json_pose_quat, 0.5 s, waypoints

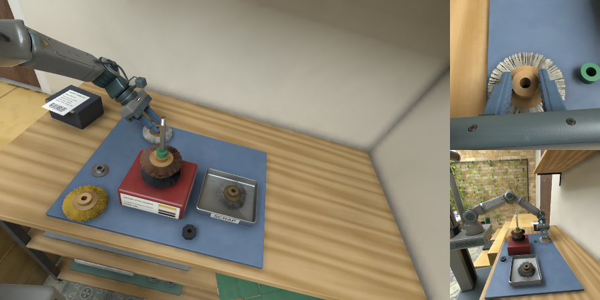R 671 -210 49, -13 -73 -67, -99 17 0, 31. Camera 51 -317 605, 70 -16 -70, -1 -98 22
{"arm": {"position": [0.671, -0.210, 0.049], "rotation": [0.309, 0.588, -0.700, 0.260], "gripper": 0.031}}

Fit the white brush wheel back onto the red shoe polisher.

{"arm": {"position": [0.670, -0.210, 0.064], "rotation": [0.311, 0.588, -0.699, 0.261], "gripper": 0.021}}
